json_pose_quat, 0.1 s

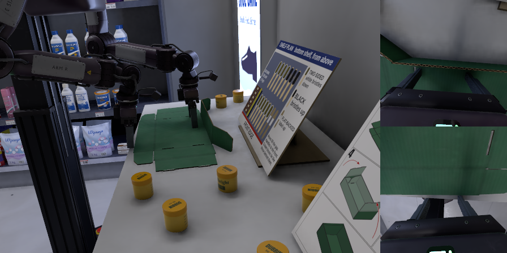R 170 -74 14, -9 2 -100, 13 -99 -4, 70. L 378 66 15, 2 0 -100, 4 -100 0, 110. Base. Camera 354 -1036 389, 1 94 -34, 100 -4 -8
{"right": {"position": [0.170, -0.074, 0.014], "rotation": [0.015, -0.997, -0.065, 0.046], "gripper": 0.070}, "left": {"position": [0.378, 0.066, 0.015], "rotation": [0.001, -1.000, -0.021, -0.008], "gripper": 0.110}, "base": [0.000, 0.000, 0.000]}

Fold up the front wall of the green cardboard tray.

{"right": {"position": [0.176, -0.074, 0.014], "rotation": [0.018, -0.997, -0.066, 0.037]}, "left": {"position": [0.369, 0.068, 0.000], "rotation": [0.015, -1.000, -0.021, 0.000]}}
